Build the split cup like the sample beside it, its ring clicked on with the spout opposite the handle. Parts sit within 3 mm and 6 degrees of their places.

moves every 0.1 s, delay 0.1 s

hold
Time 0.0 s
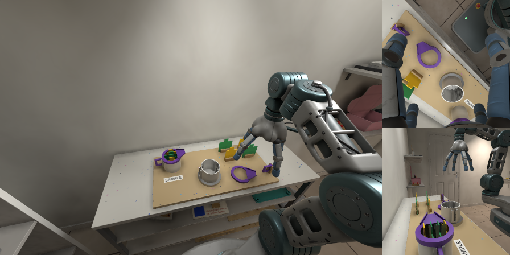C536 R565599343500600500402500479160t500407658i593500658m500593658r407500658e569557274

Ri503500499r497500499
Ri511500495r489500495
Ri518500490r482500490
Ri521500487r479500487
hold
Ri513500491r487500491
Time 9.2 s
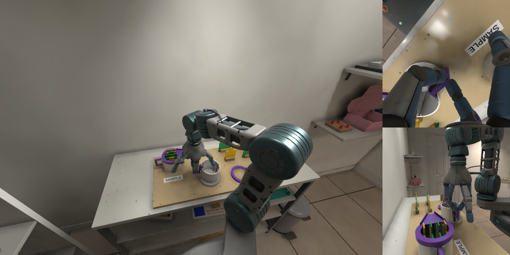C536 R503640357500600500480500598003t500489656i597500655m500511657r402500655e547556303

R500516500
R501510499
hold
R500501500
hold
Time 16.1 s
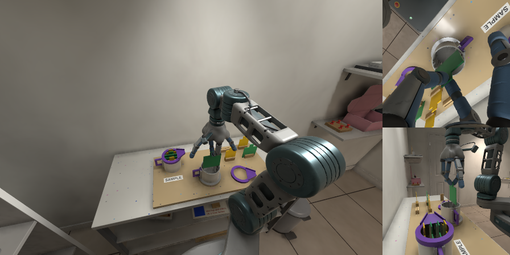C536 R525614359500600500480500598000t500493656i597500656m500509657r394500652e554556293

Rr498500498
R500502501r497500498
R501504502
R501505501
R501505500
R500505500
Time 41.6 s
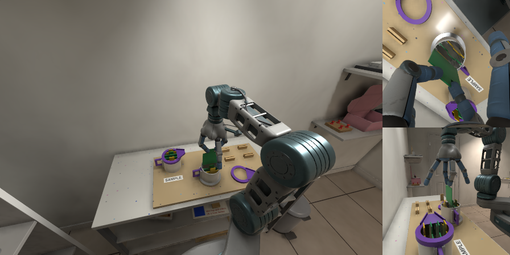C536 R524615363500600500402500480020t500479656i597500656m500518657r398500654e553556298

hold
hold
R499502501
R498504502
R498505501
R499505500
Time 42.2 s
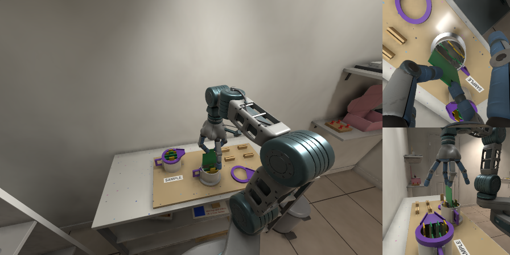C536 R523616364500600500402500480020t500479656i597500656m500518657r400500655e552556298

R500506500
R500508500
R501514500
R501520499
R502526499
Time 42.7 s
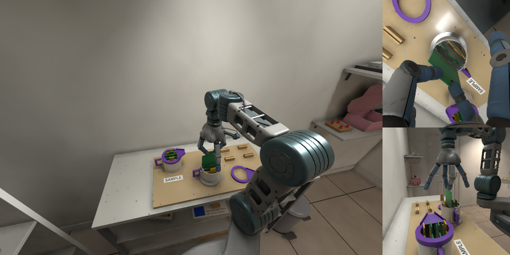C536 R523621364500600500402500480020t500479656i597500656m500518657r400500655e553556298

R501530499
R501529499
R501525499
R500518500
R500510500
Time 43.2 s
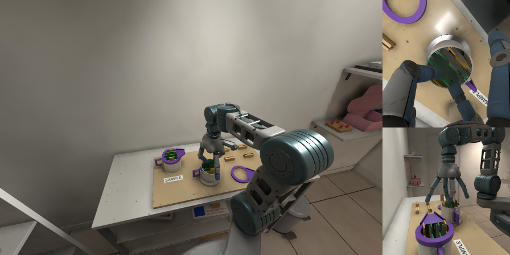C536 R524636363500600500402500480020t500479656i597500656m500518657r400500655e552556299

R500504500
hold
hold
R500500500t500510496m500483491r501500500
R500499500t500503499m500494498
R500497500t500499500m500501500r499500500
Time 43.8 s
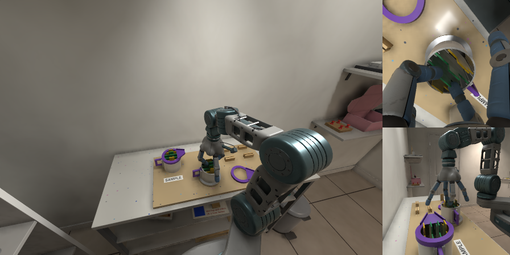C536 R524637363500600500402500480020t500479656i597500656m500518657r401500655e553556299

R500494500t500497500m500503500r499500500
R500486500500499500500t500495499m500505499
R503480500500498500500t500482500i513500493m500520499r489500493
R518481500500492500500t500471501i515500491m500530500r483500489
R535486501500486500500t500464501i515500491m500537500r483500488
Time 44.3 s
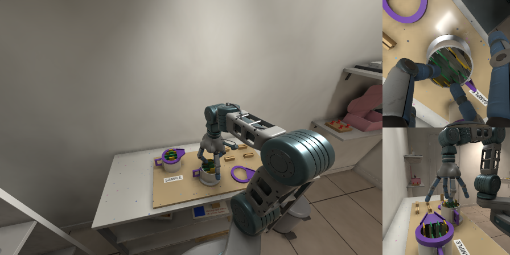C536 R525631363500600500403500477044t500467657i603500654m500530657r395500652e554556297

R544494501500482500500t500466500i513500491m500536500r488500491
R545502501500481500500t500479500i513500490r492500493
R543508500500480500500r494500495
R541512500500480499500i506500494m500506500r496500496
R540516500500481499500i503500497
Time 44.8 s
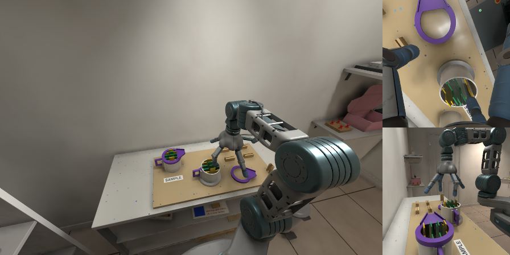C536 R547630364499600500416500446122t500429658i622500640m500570657r378500640e560556293

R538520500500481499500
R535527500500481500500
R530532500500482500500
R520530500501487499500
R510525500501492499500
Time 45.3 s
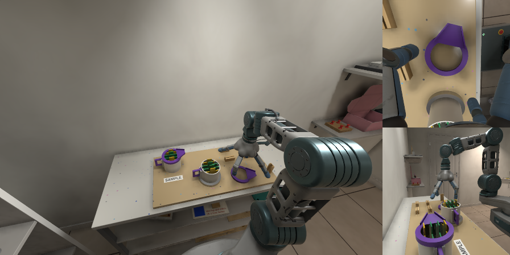C536 R566644364499600499439499421124t500428658i624500638m500572657r376500638e565556296

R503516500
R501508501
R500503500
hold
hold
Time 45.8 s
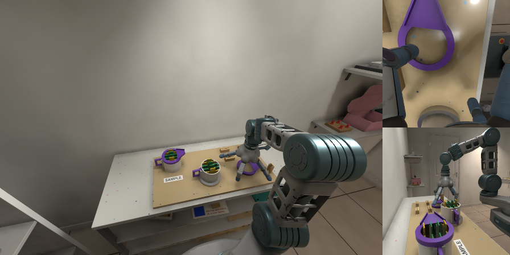C536 R567650364500600500443500418124t500428658i624500638m500572657r376500638e565556298

hold
hold
R501499502500508500500
R503498503500515500500e503501503
R504498504500519500500
R505499503500519500500
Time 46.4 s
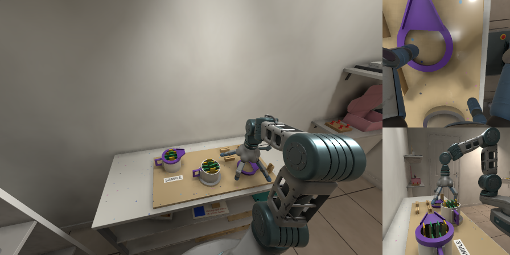C536 R568649364500600500432500427124t500428658i624500638m500572657r376500638e566556298

R504499504500519500500
R503499504500519500500
R503498504500519500500
R503498504500519500500
R503499503500519500500
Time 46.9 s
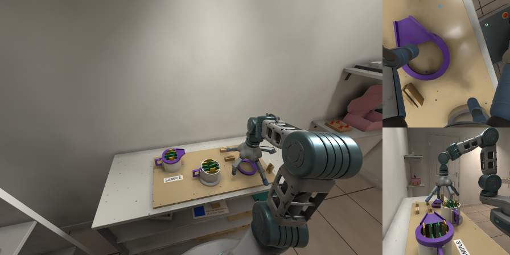C536 R570649367500600500410500456124t500428658i624500638m500572657r376500638e565556300

R503499503500518500500
R504499503500518500500
R504499504500519500500
R503498503500519500500
R502498503500519500500
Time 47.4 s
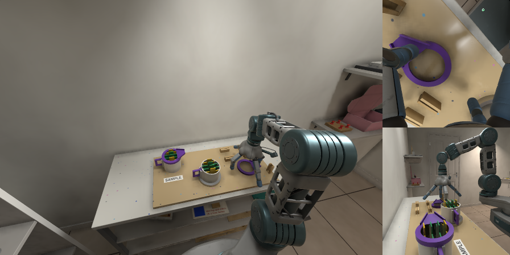C536 R572648368500600500401500490124t500428658i624500638m500572657r376500638e564556302

R503499503500519500500
R504499503500518500500
R503499503500518500500
R503499503500519500500
R503499504500519500500
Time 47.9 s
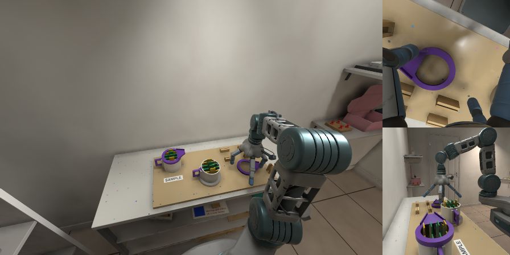C536 R573647370500600500403500524124t500428658i624500638m500572657r376500638e563556304

R503499504500519500500
R503499503500519500500
R503500503500518500500
R504500503500518500500
R504499504500519500500
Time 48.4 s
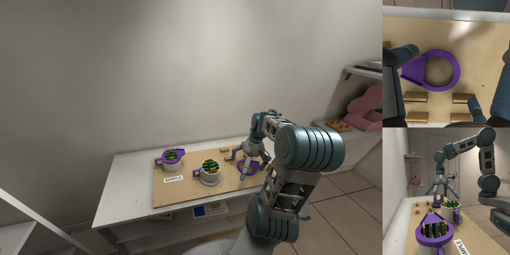C536 R575647372500600500417500556124t500428658i624500638m500572657r376500638e563556306

R503499504500519500500
R503500504500518500500
R504500504500518500500
R504500504500519500500
R503501503500519500500
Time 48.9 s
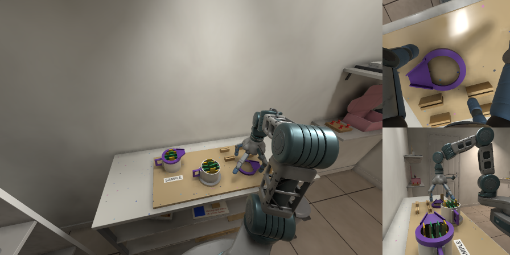C536 R577647374500600500442500581124t500428658i624500638m500572657r376500638e562557308

R503502503500518500500
R503503503500516500500
R503505503500513500500
R502505502500507500500
R501504500
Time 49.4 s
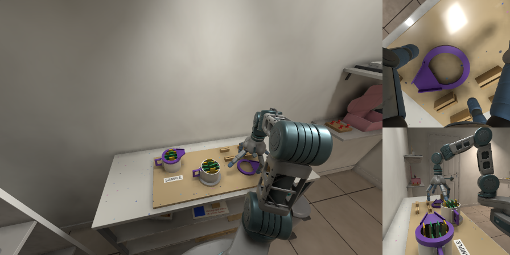C536 R579649375500600500468500595124t500428658i624500638m500572657r376500638e562557311

hold
R499501500
R500501500
hold
R500500500
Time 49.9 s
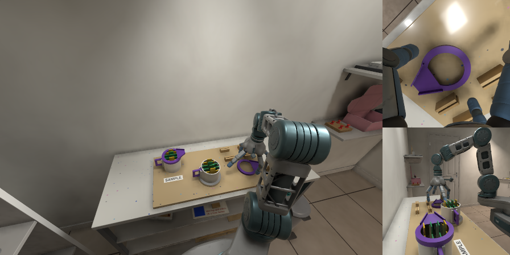C536 R579650375500600500468500595124t500428658i624500638m500572657r376500638e562557311

hold
hold
R500507500500501500500t500504500m500495500
R500514500
R500518500t500504500m500495500
R500517500t500504500m500495500
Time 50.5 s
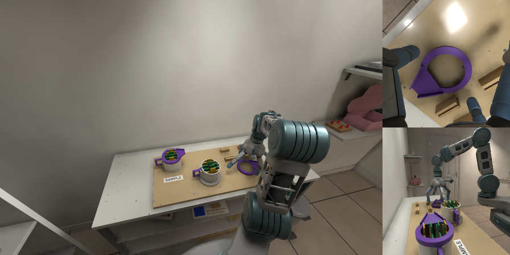C536 R579654375500600500469500595117t500432658i624500638m500568657r376500638e562557313

R500513500t500504500m500495500
R500508500t500504500m500495500
R500504500t500504500m500495500
R500502500t500504500m500495500
R500501500t500504500m500495500
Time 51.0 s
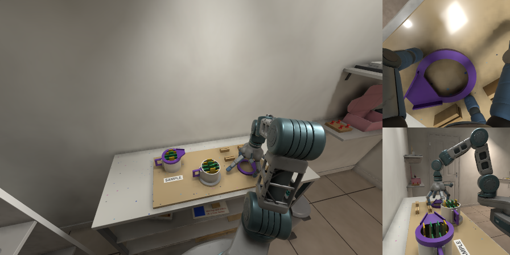C536 R579659375500600500469500595105t500437658i624500638m500562657r376500638e563558315

Rt500505500m500495500
Rt500500499m500499500
R500498500t500517498i498500502m500474496r501500501
R500491500t500534492i494500505m500449483r504500504
R499481500t500546485i493500506m500434468r507500506
